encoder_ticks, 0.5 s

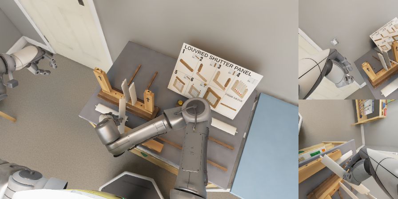R joints 82 18 -92 128 37 -86 25, 452 114 165, 60 -34 -73, 3 92 -40, 2, tips 17 38 134, 26 58 135, 6 56 135, -11 46 60. L joints 20 82 19 137 84 -80 38, 504 369 445, 19 -10 -98, -94 27 -21, 15, tips 16 -33 134, 25 -64 136, 6 -64 135, -11 -41 63. Torso joints 736. Base. Camera 185 -133 1100, 40 12 -91, 26 -97 -2
2979,2255,999,3505,2470,1070,2327,2,17,38,134,26,58,135,6,56,135,-11,46,60,2270,2979,2261,3605,3006,1134,2481,15,16,-33,134,25,-64,136,6,-64,135,-11,-41,63,736,0,0,2048

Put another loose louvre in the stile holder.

2985,2171,802,3348,1976,1041,2423,0,16,55,128,24,50,132,6,49,132,-11,46,61,2271,2979,2260,3605,3006,1135,2481,15,16,-32,134,25,-65,136,6,-64,135,-11,-41,63,736,0,0,2048
